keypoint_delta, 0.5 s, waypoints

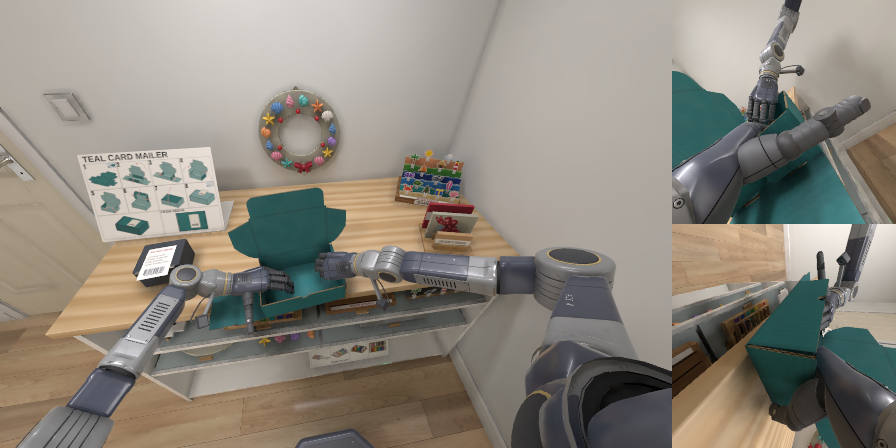R -9 587 455, -14 67 73, -97 4 -23, 38, tips 15 22 125, 21 75 126, 4 75 126, -13 75 121, -27 77 109. L -174 617 369, 44 88 15, -86 47 -21, 61, tips 123 -19 41, 22 -95 125, 10 -95 126, -13 -91 122, -31 -87 110. Base. Camera 1430, 0 67 74, 100 0 0

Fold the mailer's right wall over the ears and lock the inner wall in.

R500453521515544450503543445t500494500i500501500m500501500r500502500l500501500 L502508501507494501482512496t500500500i499500500m501509501r501500500l500499500 B501500500
